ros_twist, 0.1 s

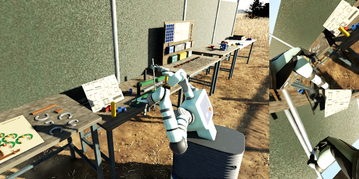R 712 -459 361, 61 -72 32, 78 62 -9, 1, tips 15 29 90, 16 48 91, 5 38 52. L 381 464 340, 31 15 -94, -95 -4 -32, 81, tips 13 10 103, 18 -89 104, 3 -90 105. Base. Camera -70 1234 883, 48 -78 -41, -86 -52 -2

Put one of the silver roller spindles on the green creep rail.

right_twist: {linear: {x: -0.106, y: 0.026, z: -0.004}, angular: {x: -0.10, y: -0.36, z: 0.03}}
right_gripper: {position: 0.001}
right_thumb: {thumb_x: 0.000, thumb_y: 0.000, thumb_z: 0.000}
right_index: {index_x: 0.000, index_y: 0.000, index_z: 0.000}
right_middle: {middle_x: 0.000, middle_y: 0.000, middle_z: 0.000}
left_twist: {linear: {x: 0.000, y: 0.000, z: 0.000}, angular: {x: 0.00, y: 0.00, z: 0.00}}
left_gripper: {position: 0.081}
left_thumb: {thumb_x: 0.000, thumb_y: 0.000, thumb_z: 0.000}
left_index: {index_x: 0.000, index_y: 0.000, index_z: 0.000}
left_middle: {middle_x: 0.000, middle_y: 0.000, middle_z: 0.000}
cmd_vel: {linear: {x: 0.000, y: 0.000}, angular: {z: 0.00}}
